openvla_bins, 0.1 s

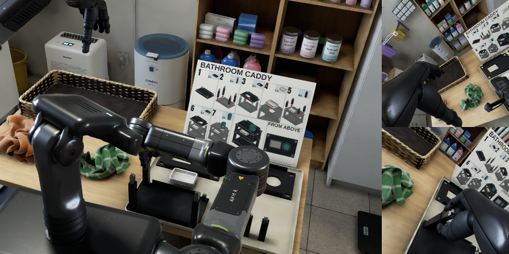R -132 107 1329, -10 78 62, 33 -56 76, 8, tips 15 30 124, 17 61 126, 7 45 63, -10 41 56, -22 42 51. L -233 -218 1064, -6 80 60, -23 57 -79, 96, tips 15 12 123, 21 -106 124, 4 -106 125, -13 -107 122, -28 -104 102. Base. Camera 996, 6 -80 -59

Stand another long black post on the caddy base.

128 127 127 128 128 128 26 128 126 128 128 129 128 128 128 128 128 128 128 128 128 128 128 128 128 128 128 128 255 128 128 128 128 128 128 128 128 128 128 128 128 128 128 128 128 128 128
